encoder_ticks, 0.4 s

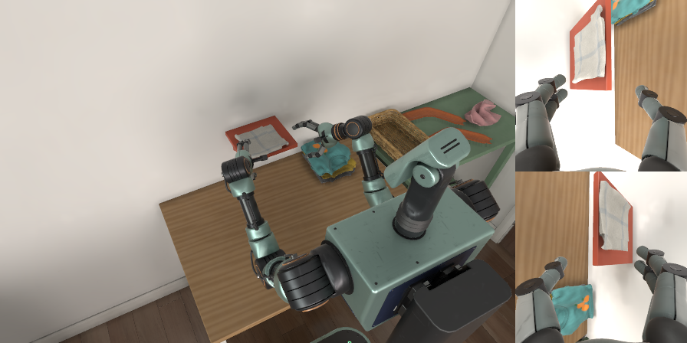R joints 29 -6 108 22 -90 -6, 643 -101 339, 65 47 -60, 66 6 75, 100, tips 0 -59 146, 12 59 147, -12 58 147. L joints 29 -3 107 24 -89 -5, 650 115 338, 65 -46 -61, -66 5 -75, 101, tips 0 60 146, 12 -58 148, -12 -59 148. Torso joints 771. Base. Camera -229 469 1297, 62 -27 -74, -43 -90 -3
2372,1977,3276,2297,1022,1981,100,0,-59,146,12,59,147,-12,58,147,2382,2010,3260,2322,1032,1993,101,0,60,146,12,-58,148,-12,-59,148,771,0,0,2048

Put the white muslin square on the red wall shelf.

2292,2106,3323,2492,1143,1889,126,0,-76,146,12,74,146,-12,74,146,2293,2131,3322,2502,1152,1907,126,0,76,145,12,-73,147,-12,-74,147,771,0,0,2048
